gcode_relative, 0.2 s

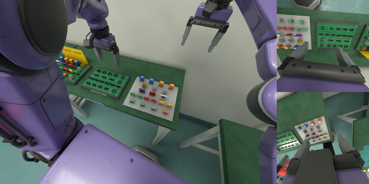R 570 3 320, 0 0 -100, 0 -100 0, 94. L 417 354 223, 0 0 -100, 0 100 0, 94. Camera 115 33 541, 51 27 -82, 46 -89 0

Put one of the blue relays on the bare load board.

T2 G91 G1 X0.0 Y0.0 Z0.0 A0.0 B0.0 C0.0 S54.0
